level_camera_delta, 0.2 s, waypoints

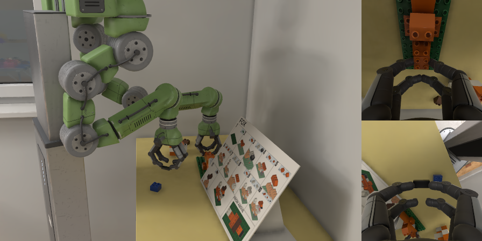R -38 539 1063, 0 100 0, -92 0 39, 25, tips 19 -21 131, 18 21 131, -18 15 129, -18 -15 129. L 121 605 1340, -1 99 14, -100 0 -7, 25, tips 18 19 145, 18 -21 146, -18 -5 140, -18 5 140. Base. Camera 654, 0 33 94, 100 -1 0

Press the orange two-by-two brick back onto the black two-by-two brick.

R500500500500500500485t500504498i500494497m500501501r500499501 L500502500500500500485t500469484i500543476m500525485r500475485 B500500500
